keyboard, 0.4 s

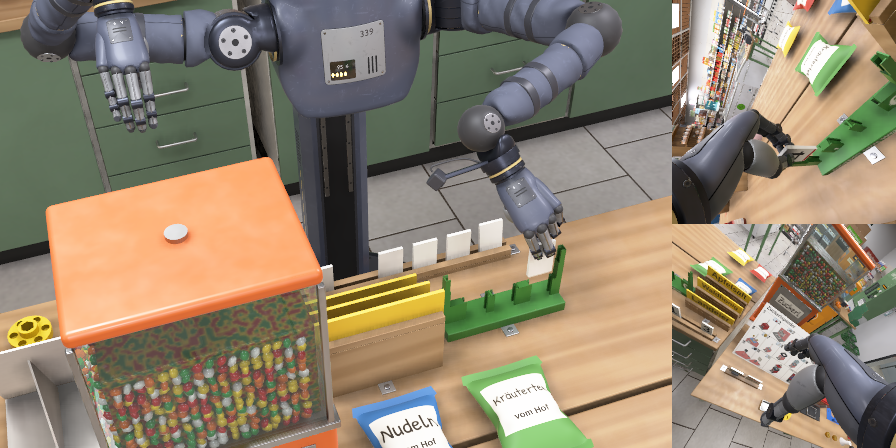R -331 773 1166, 0 100 0, 27 0 -96, 96, tips 15 -12 123, 21 106 124, 4 106 125, -13 107 122, -28 104 102. L 290 1007 1054, 40 91 9, -31 4 95, 1, tips 15 -37 124, 24 -54 125, 7 -54 125, -10 -42 56, -22 -41 51. Base. Camera 2041, -3 67 75, 100 4 0

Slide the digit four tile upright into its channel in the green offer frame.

L> d6 f13 s1 i2 e1 j1 x1
